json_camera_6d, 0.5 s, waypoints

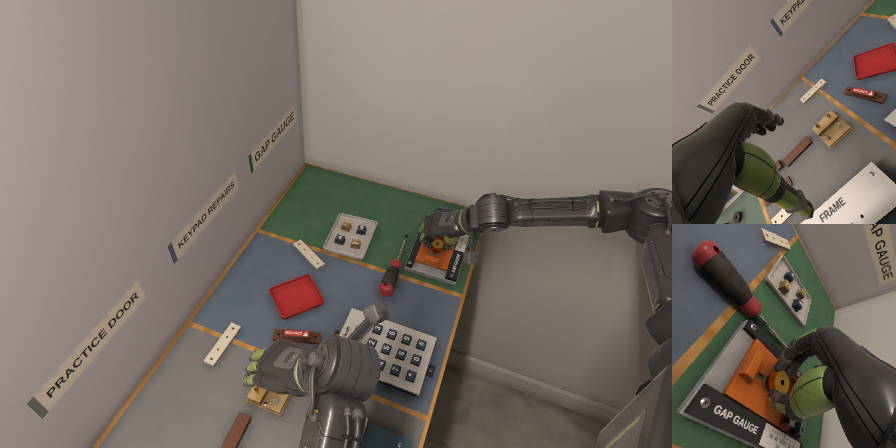R 255 52 1200, 12 46 88, -92 -28 27, 22, tips 15 27 124, 23 63 124, 6 65 125, -10 43 56, -22 42 51. L -65 251 738, 0 70 71, 81 41 -41, 96, tips 15 12 123, 21 -106 124, 4 -106 125, -13 -107 122, -28 -104 102. Base. Camera 1803, 0 -70 -71
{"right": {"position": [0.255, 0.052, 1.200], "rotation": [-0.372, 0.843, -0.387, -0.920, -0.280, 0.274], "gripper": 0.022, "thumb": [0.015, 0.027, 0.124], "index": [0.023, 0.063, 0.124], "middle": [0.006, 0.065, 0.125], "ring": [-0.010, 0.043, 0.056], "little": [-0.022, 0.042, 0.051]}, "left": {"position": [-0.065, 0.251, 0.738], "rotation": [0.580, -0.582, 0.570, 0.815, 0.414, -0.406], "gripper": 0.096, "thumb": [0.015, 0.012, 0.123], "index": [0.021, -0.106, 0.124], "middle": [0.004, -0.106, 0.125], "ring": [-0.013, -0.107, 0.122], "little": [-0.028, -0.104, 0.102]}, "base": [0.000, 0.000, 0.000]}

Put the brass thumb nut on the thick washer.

{"right": {"position": [0.255, 0.046, 1.197], "rotation": [-0.486, 0.804, -0.343, -0.859, -0.369, 0.354], "gripper": 0.007, "thumb": [0.015, 0.039, 0.121], "index": [0.023, 0.061, 0.124], "middle": [0.006, 0.059, 0.123], "ring": [-0.010, 0.042, 0.056], "little": [-0.021, 0.041, 0.051]}, "left": {"position": [-0.065, 0.251, 0.738], "rotation": [0.580, -0.582, 0.571, 0.815, 0.415, -0.405], "gripper": 0.096, "thumb": [0.015, 0.012, 0.123], "index": [0.021, -0.106, 0.124], "middle": [0.004, -0.106, 0.125], "ring": [-0.013, -0.107, 0.122], "little": [-0.028, -0.104, 0.102]}, "base": [0.000, 0.000, 0.000]}
